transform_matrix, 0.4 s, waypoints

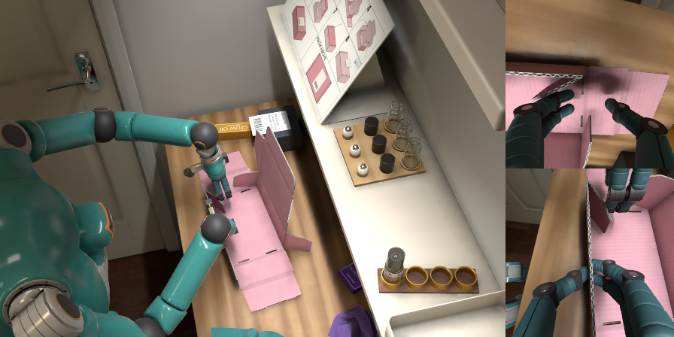R 445 42 46, 15 49 -86, 99 -9 12, 0, tips 0 -7 144, 12 7 146, -12 7 145. L 506 186 44, 9 1 -100, 8 100 2, 44, tips 0 31 145, 12 -30 146, -12 -30 146. Base. Camera 208 -948 1595, 21 58 -79, 91 -40 -6
right matrix: 0.016 0.989 0.147 0.445 0.868 -0.087 0.489 0.042 0.497 0.119 -0.860 0.046; gripper: 0.000; thumb: 0.000 -0.007 0.144; index: 0.012 0.007 0.146; middle: -0.012 0.007 0.145
left matrix: -0.993 0.083 0.088 0.506 0.084 0.996 0.012 0.186 -0.086 0.019 -0.996 0.044; gripper: 0.044; thumb: 0.000 0.031 0.145; index: 0.012 -0.030 0.146; middle: -0.012 -0.030 0.146
base: 0.000 0.000 0.000

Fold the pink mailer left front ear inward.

right matrix: 0.024 0.991 0.135 0.445 0.875 -0.086 0.476 0.041 0.483 0.107 -0.869 0.031; thumb: 0.000 0.016 0.131; index: 0.012 -0.012 0.136; middle: -0.012 -0.011 0.137
left matrix: -0.980 0.030 0.199 0.516 0.018 0.998 -0.058 0.256 -0.200 -0.054 -0.978 0.058
